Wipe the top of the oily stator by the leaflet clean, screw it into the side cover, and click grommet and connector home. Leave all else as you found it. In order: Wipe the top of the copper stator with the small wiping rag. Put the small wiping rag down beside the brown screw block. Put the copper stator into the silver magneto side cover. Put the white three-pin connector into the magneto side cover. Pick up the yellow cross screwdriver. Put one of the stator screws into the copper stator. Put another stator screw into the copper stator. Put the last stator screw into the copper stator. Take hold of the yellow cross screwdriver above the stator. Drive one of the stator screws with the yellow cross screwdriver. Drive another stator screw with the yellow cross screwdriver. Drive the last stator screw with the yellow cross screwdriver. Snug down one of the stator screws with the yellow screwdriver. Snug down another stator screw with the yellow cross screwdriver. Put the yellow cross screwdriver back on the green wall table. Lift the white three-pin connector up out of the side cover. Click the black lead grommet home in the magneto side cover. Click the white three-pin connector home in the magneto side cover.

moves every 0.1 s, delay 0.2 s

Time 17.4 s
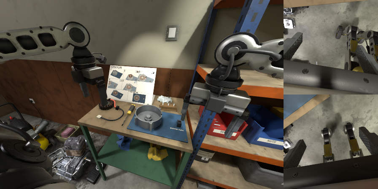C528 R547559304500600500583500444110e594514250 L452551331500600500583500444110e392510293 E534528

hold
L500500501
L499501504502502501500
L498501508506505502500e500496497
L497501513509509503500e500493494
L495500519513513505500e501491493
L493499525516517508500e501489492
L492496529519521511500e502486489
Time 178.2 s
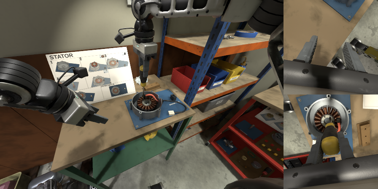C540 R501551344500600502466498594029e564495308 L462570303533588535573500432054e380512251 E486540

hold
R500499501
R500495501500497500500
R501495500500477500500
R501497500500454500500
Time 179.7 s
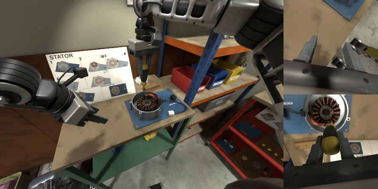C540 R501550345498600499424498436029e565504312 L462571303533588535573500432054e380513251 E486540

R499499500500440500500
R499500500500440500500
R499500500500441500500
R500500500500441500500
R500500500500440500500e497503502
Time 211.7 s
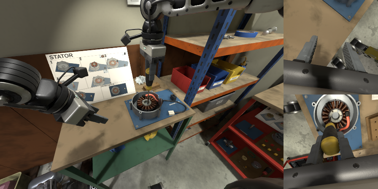C540 R507551337500600501466499594028e570490303 L462570303533588535573500432054e380512251 E486540

R500500501499443500500
R500500501500441500500e503511506
R500500501500440501500
R500499500500440501500
R500500501500441500500
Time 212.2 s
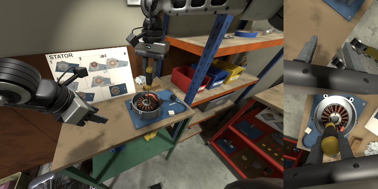C540 R507550338499600500410499544028e572495305 L462570303533588535573500432054e380512251 E486540

R499500501500441500500e499508505
R499500500500440500500
R499500499500440500500
R499500500500440500500
R500500500500441500500e499507504
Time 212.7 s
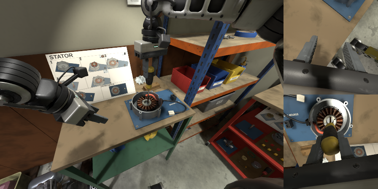C540 R507550338499600499420498440028e573500309 L462570303533588535573500432054e380512251 E486540

R500500500500441500500
R499499499500440500500
R499500500500440500500
R500500500500440500500e499506502
R500500499500441500500
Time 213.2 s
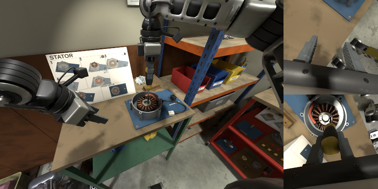C540 R506550338501600499516499401028e572505311 L462571303533588535573500432054e380513251 E486540

R500499499500441500500
R500500499499440500500
R500500500500440500500e500505502
R500500500500441500500
R500500499500445500500
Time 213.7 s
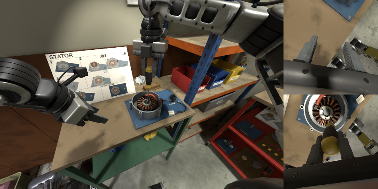C540 R506549338501600500595499469028e572509313 L462570303533588535573500432054e380512251 E486540

R501504499500464500500
R501507500500490500500
R500505501500522500500
R499502500500546500500e498494499
R499502500500558500500
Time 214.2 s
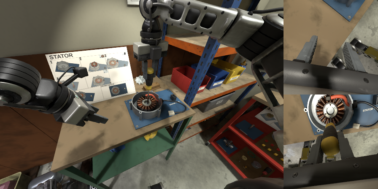C540 R506551337501600501592499540028e572512313 L462570303533588535573500432054e380512251 E486540

R500502501500560500500
R500502501500561500500e501493497
R500502501500561500500
R500502501500561500500
R500502501500560500500
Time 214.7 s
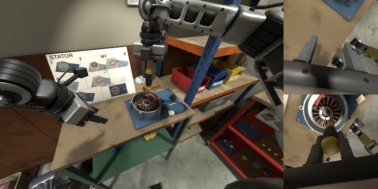C540 R506551338501600500585499448028e572509312 L462570303533588535573500432054e380512251 E486540

R500502500500560500500e501491496
R500502500500560500500
R500502500500560500500
R501502500500561500500
R501502500500561500500e502490495
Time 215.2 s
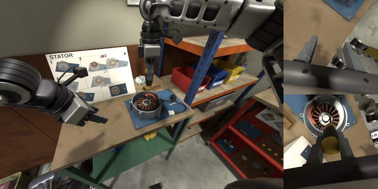C540 R506551338500600499493499400028e572505311 L462570303533588535573500432054e380512251 E486540

R501502500500560500500
R500502500500560500500
R500502500500560500500
R500502500500560500500e500489494
R500502499500560500500
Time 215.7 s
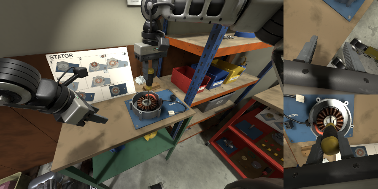C540 R507551338499600500408499461028e573500309 L462570303533588535573500432054e380512251 E486540

R500502499500560500500
R500502499500560500500
R500502500500560500500e497487493
R499502500500556500500
R499502500500536500500
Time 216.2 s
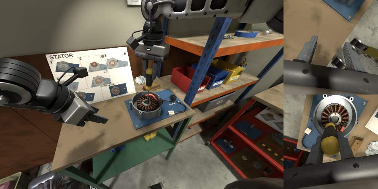C540 R507551338499600501423499564028e572495306 L462570303533588535573500432054e380512251 E486540

hold
R500502500
hold
R500501500
R500498500
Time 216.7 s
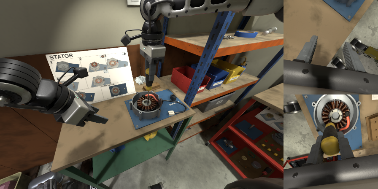C540 R507552337500600501466499594028e571491304 L462571303533588535573500432054e380513251 E486540

R500495500500496501500
R500494500500476501500
R500496501500453500500
R500500501500442499500
R500500501500441500500e502510506
R500500501500441500500
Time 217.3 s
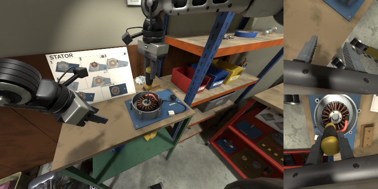C540 R507550338499600501437498577028e572493305 L462570303533588535573500432054e380513251 E486540

R500500501500441500500
R499500500500441500500
R500500500500440500500
R500500500500440500500e499508504
R499500500500441500500
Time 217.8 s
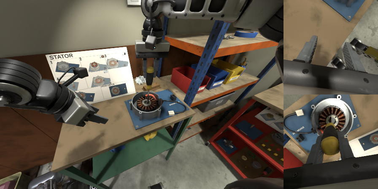C540 R507550338499600500402499480028e573500308 L462571303533588535573500432054e380513251 E486540

R499499500500441500500
R499500500500440500500
R500500500500440500500e499506503
R500500499500440500500
R500500499500440500500
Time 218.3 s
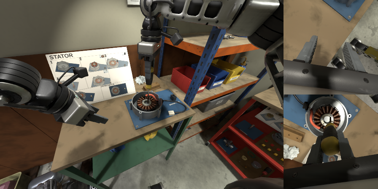C540 R506550338500600499473499404028e572504311 L462570303533588535573500432054e380512251 E486540

R500500499499441500500
R500500500500441500500
R499500499500440500500e499504502
R500500499500440500500
R500500499500441500500
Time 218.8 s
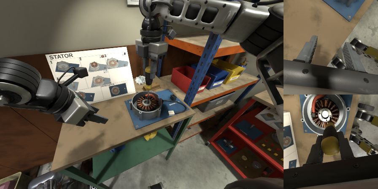C540 R506550338501600499573499431028e572509312 L462570303533588535573500432054e380512251 E486540

R501500500500441500500
R501500500500444500500
R500503500500464499500
R500507500500491499500
R499506500500522500500e500497499
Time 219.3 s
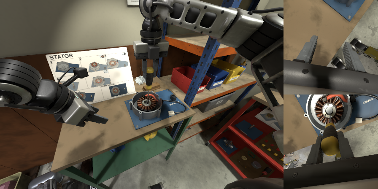C540 R506550337501600500595499531028e572512313 L462571303533588535573500432054e380513251 E486540

R500502500500546500500e501493497
R500502501500558500500
R500502501500560500500
R500502501500561500500
R500502500500561500500e501492497
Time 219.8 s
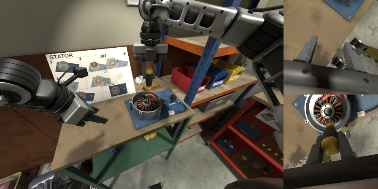C540 R506551338501600500599499488028e572511313 L462570303533588535573500432054e380512251 E486540

R500502500500561500500
R500502500500560500500
R500502501500560500500
R500502501500561500500e501492497
R500502500500561500500
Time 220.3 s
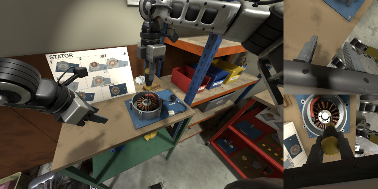C540 R506551338501600499536499407028e572507312 L462570303533588535573500432054e380512251 E486540

R501502500500561500500
R501502500500560500500
R501502500500560500500e502491495
R500502500500560500500
R500502500500560500500
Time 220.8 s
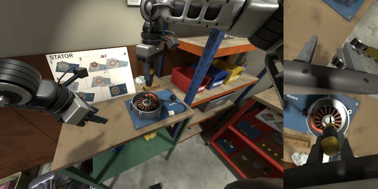C540 R506552338499600499433499425028e573504310 L462571303533588535573500432054e380513251 E486540

R500502500500560500500e500489494
R500502499500560501500
R500502499500561500500
R500502499500560500500
R500502500500560500500e497487493
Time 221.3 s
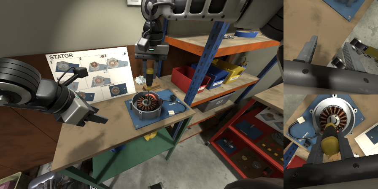C540 R507552338499600501403499525028e573498307 L462570303533588535573500432054e380512251 E486540

R500502500500556500500
R500502500500536500500
R499502500500514500500
hold
R500502500
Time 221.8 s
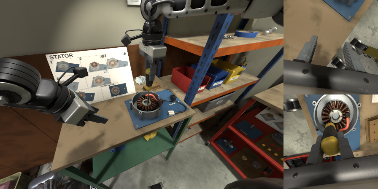C540 R507552338500600501464499593028e571493305 L462570303533588535573500432054e380512251 E486540

R500501500
R500498500
R500494500500496501500
R500494500500475500500
R500497500500453500500
R500500501500443500500
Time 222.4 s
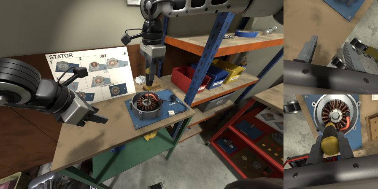C540 R507551337499600501465498594028e571492304 L462570303533588535573500432054e380512251 E486540

R500500501500441500500e502510506
R500500501500441500500
R499500501500441500500
R500500501500440500500
R500500500500440500500
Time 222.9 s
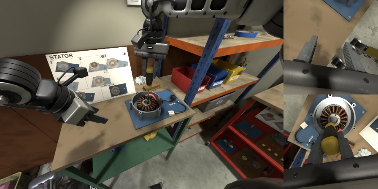C540 R507550338499600500403499523028e573498307 L462570303533588535573500432054e380512251 E486540

R500500500500441500500e499507504
R499500500500441500500
R499499500500440500500
R499500500500440500500
R499500500500441500500
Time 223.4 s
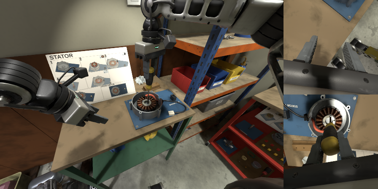C540 R506550338499600499434499425028e573503310 L462571303533588535573500432054e380513251 E486540

R500500499500441500500e498505502
R500500499500440500500
R500500499500440500500
R500500499500440500500
R500500499500441500500e498505503
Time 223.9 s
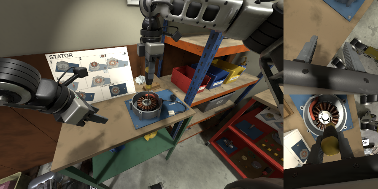C540 R506550338501600499537499407028e572507312 L462570303533588535573500432054e380512251 E486540

R500500500500441499500
R500499500500440500500
R500500500499440500500
R501500499500444500500e501504501
R500504499500465500500
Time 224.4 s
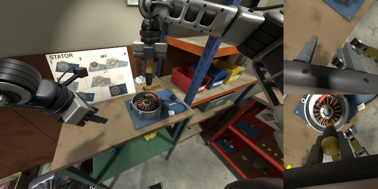C540 R506550338501600500599499490028e572511313 L462570303533588535573500432054e380512251 E486540

R500507500500491500500
R500506501500520500500
R500502500500541500500
R499502500500552500500
R499502501500555500500
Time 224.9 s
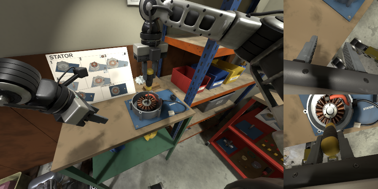C540 R506552337501600501595499530028e572513314 L462570303533588535573500432054e380512251 E486540

R500502501500556500500e500493498
R500502501500555500500
R500502501500555500500
R500502501500555500500
R500502500500555500500e500492497
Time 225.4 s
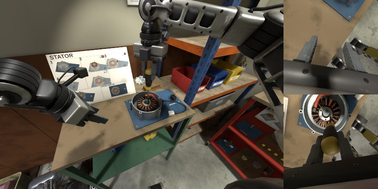C540 R506552338501600500579499439028e572510313 L462571303533588535573500432054e380513251 E486540

R500502500500556500500
R501502500500556500500
R501502500499551500500
R500502500499533500500
hold
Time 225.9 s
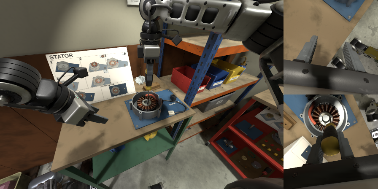C540 R506552338500600499492499400028e572507312 L462570303533588535573500432054e380512251 E486540

R500502500500503500500
hold
hold
R500502500499517500500
R500502500500531500500e501494497
